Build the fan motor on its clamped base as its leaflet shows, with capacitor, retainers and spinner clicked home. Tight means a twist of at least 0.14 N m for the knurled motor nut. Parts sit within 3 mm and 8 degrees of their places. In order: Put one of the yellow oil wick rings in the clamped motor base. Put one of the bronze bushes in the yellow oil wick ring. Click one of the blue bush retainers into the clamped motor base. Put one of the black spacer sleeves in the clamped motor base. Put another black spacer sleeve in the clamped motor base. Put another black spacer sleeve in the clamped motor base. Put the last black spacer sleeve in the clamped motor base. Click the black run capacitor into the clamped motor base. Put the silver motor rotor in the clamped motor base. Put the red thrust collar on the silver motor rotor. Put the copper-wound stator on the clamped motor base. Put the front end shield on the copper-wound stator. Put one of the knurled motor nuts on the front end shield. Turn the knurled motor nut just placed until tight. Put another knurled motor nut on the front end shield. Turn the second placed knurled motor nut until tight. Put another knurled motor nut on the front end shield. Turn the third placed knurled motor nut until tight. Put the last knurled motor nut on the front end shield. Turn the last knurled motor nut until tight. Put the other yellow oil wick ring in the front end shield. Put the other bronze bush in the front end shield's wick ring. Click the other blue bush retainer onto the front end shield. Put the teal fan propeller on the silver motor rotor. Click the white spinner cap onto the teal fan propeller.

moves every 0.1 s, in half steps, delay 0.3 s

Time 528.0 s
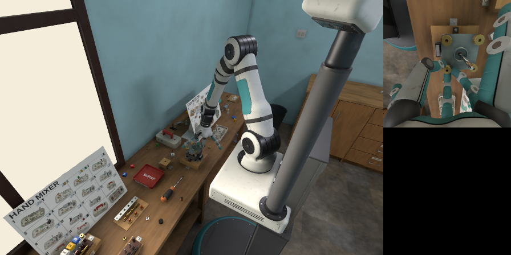C536 R518706486487599496500504600015t500484647i612463630m509512648r492513647l388464629e547553448

R501498498499568502500t500510495m495493495r505491495l505501504
R501498498500552500500t500504498i500500499m498497498r502496498l499500500
R501498498500534500500t500499500i504499497m500501500r500501500l496499497
R503498499500518500500
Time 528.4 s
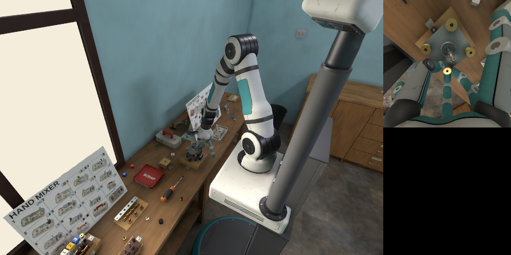C536 R518706485487599505561504579013t500486647i606466635m509512647r492512647l394466635e547552445

R502498501m500501500r499500500l498499498
Rt500500499m500501500r499500500l499500499
Rt500498499m501502499r498502499
Rt500494499i501500499m503504499r496505499
